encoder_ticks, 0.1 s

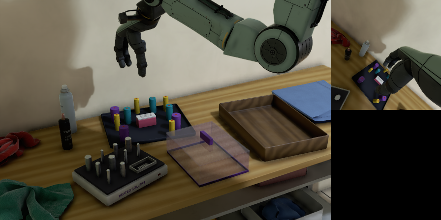R joints -18 7 104 -12 -76 19, 604 149 243, 0 0 -100, 100 -3 0, 75, tips 20 4 149, 31 97 150, 8 100 150, -13 48 80. Torso joints 761. Base. Camera -454 753 691, 75 -50 -44, -57 -82 -3
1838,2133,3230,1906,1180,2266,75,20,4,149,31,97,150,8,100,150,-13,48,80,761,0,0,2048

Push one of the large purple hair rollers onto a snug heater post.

1786,2146,3164,1873,1222,2334,57,20,14,149,31,87,150,8,89,150,-13,48,80,761,0,0,2048
